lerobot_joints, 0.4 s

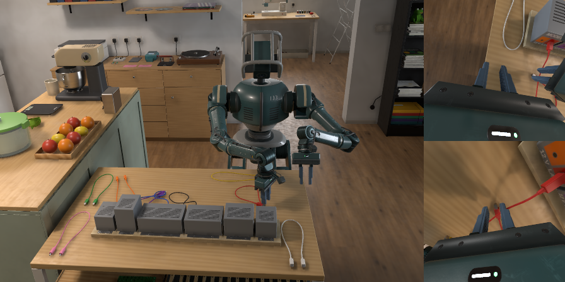R joints 73 -4 -61 47 59 -98 -15, 570 13 47, -2 3 -100, 87 -50 -3, 25. L joints 60 37 -51 107 45 -95 49, 555 178 128, 54 -2 -84, -3 -100 0, 25. Torso joints 303. Base. Camera 1986 -63 1020, -89 -9 -44, -9 100 -4
{"right_j1.pos": 73.2, "right_j2.pos": -3.9, "right_j3.pos": -61.1, "right_j4.pos": 47.3, "right_j5.pos": 59.1, "right_j6.pos": -98.3, "right_j7.pos": -15.5, "right_grip.pos": 22, "left_j1.pos": 60.4, "left_j2.pos": 36.9, "left_j3.pos": -50.7, "left_j4.pos": 107.0, "left_j5.pos": 44.9, "left_j6.pos": -94.6, "left_j7.pos": 49.1, "left_grip.pos": 22, "t1.pos": 303.3, "forward.pos": 0.0, "left.pos": 0.0, "turn_left.pos": 0.0}

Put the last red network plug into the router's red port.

{"right_j1.pos": 70.7, "right_j2.pos": -5.0, "right_j3.pos": -62.5, "right_j4.pos": 44.3, "right_j5.pos": 57.2, "right_j6.pos": -95.1, "right_j7.pos": -16.5, "right_grip.pos": 22, "left_j1.pos": 60.3, "left_j2.pos": 37.1, "left_j3.pos": -50.6, "left_j4.pos": 107.2, "left_j5.pos": 44.9, "left_j6.pos": -94.7, "left_j7.pos": 49.2, "left_grip.pos": 22, "t1.pos": 303.3, "forward.pos": 0.0, "left.pos": -0.2, "turn_left.pos": 0.0}
